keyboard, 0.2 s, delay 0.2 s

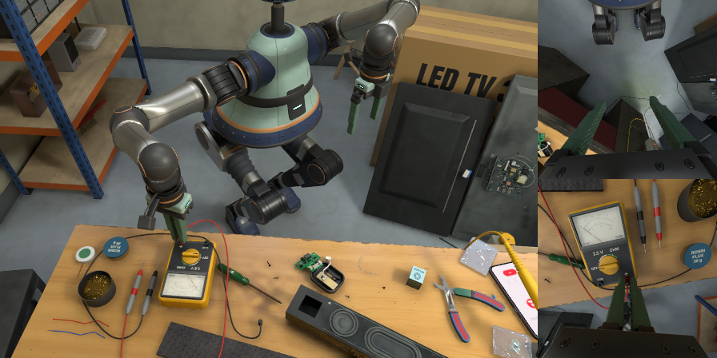R -194 728 499, 0 100 0, -93 0 36, 8. L 245 667 814, 0 100 0, 76 0 65, 80. Camera 1521, 0 74 68, 100 0 0

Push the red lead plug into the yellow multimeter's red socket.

R> a1 f4 x8
